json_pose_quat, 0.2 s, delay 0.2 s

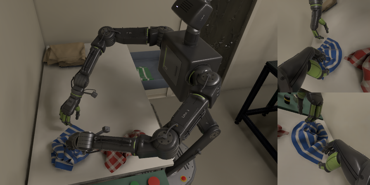R 604 -53 866, 1 1 -100, 79 62 2, 36, tips 15 22 124, 21 73 125, 4 74 125, -13 74 122, -28 76 109. L 592 147 882, 1 -2 -100, -37 93 -2, 32, tips 15 -24 124, 21 -71 125, 4 -72 125, -13 -72 122, -28 -74 109. Base. Camera 584 754 1759, -29 -69 -66, -94 34 6
{"right": {"position": [0.604, -0.053, 0.866], "rotation": [0.002, 0.437, 0.899, 0.008], "gripper": 0.036, "thumb": [0.015, 0.022, 0.124], "index": [0.021, 0.073, 0.125], "middle": [0.004, 0.074, 0.125], "ring": [-0.013, 0.074, 0.122], "little": [-0.028, 0.076, 0.109]}, "left": {"position": [0.592, 0.147, 0.882], "rotation": [0.004, -0.186, 0.982, -0.011], "gripper": 0.032, "thumb": [0.015, -0.024, 0.124], "index": [0.021, -0.071, 0.125], "middle": [0.004, -0.072, 0.125], "ring": [-0.013, -0.072, 0.122], "little": [-0.028, -0.074, 0.109]}, "base": [0.000, 0.000, 0.000]}

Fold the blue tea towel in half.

{"right": {"position": [0.606, -0.051, 0.864], "rotation": [0.004, 0.428, 0.904, 0.008], "gripper": 0.037, "thumb": [0.015, 0.021, 0.124], "index": [0.021, 0.073, 0.126]}, "left": {"position": [0.592, 0.147, 0.879], "rotation": [0.004, -0.177, 0.984, -0.008], "gripper": 0.034, "thumb": [0.015, -0.022, 0.124], "index": [0.020, -0.071, 0.125]}}
